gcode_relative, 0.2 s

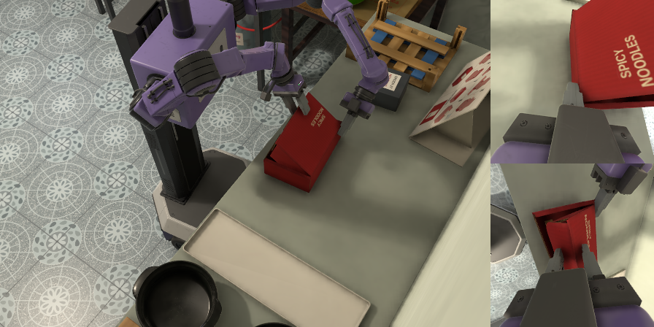R 411 30 163, 43 -2 -90, 90 -5 43, 38. L 547 70 69, -18 -74 -64, -97 23 0, 0. Base. Camera 778 -924 1387, -29 48 -83, 89 45 -6

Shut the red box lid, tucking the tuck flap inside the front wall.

T1 G91 G1 X-7.7 Y0.4 Z-14.1 A-0.3 B-3.9 C-0.2 S34.9
